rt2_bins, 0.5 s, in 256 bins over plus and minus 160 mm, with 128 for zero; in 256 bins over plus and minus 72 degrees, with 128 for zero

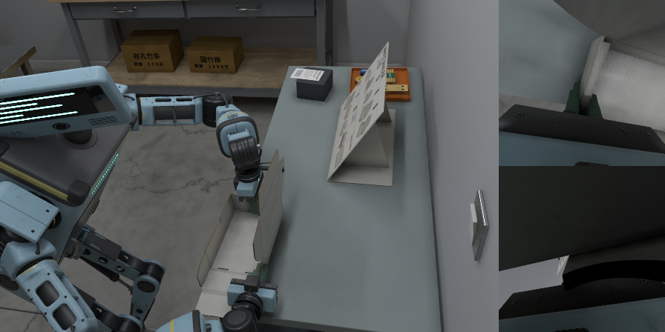R 613 -123 838, 2 98 -20, -100 2 3, 3. L 550 112 820, 7 -1 -100, -3 -100 0, 10. Base. Camera 854 -910 1832, -23 75 -62, 97 21 -10

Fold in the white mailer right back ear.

0 128 122 129 128 128 128 200 128 128 128 128 128 128 254 128 128 128
